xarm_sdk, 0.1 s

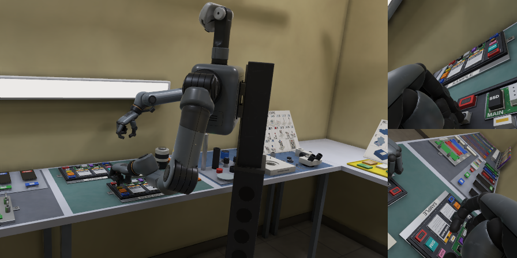R 514 -211 173, 0 0 -100, 59 81 0, 16, tips 17 24 107, 26 69 109, 6 44 74, -13 40 67. L 444 22 32, 39 -13 -91, -87 29 -41, 0, tips 23 -44 80, 23 -44 122, 6 -44 75, -13 -40 67. Base. Camera -150 1271 588, 21 -96 -21, -97 -23 8
right.set_servo_cartesian([513.9, -210.5, 173.0, 179.9, 0.1, 143.7])
right.set_gripper_position(144)
right.move_thumb(17.4, 23.7, 107.4)
right.move_index(26.0, 69.0, 109.3)
right.move_middle(5.6, 43.8, 74.4)
right.move_ring(-13.1, 40.0, 66.7)
left.set_servo_cartesian([443.8, 22.4, 31.9, -155.9, -0.2, -108.3])
left.set_gripper_position(0)
left.move_thumb(23.5, -44.0, 80.5)
left.move_index(23.2, -43.7, 121.9)
left.move_middle(5.6, -44.0, 74.9)
left.move_ring(-13.1, -40.4, 66.6)
base.move(0.0, 0.0, 0.0)

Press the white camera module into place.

right.set_servo_cartesian([515.1, -210.5, 171.9, 180.0, 0.0, 143.7])
right.set_gripper_position(147)
right.move_thumb(17.5, 23.4, 107.4)
right.move_index(26.6, 69.0, 109.2)
right.move_middle(5.6, 43.4, 74.0)
right.move_ring(-13.2, 40.0, 66.8)
left.set_servo_cartesian([441.5, 24.1, 20.3, -156.9, 0.0, -108.3])
left.move_thumb(23.5, -44.1, 80.4)
left.move_index(23.4, -48.4, 123.9)
left.move_middle(5.6, -44.0, 75.7)
left.move_ring(-13.0, -40.4, 66.5)
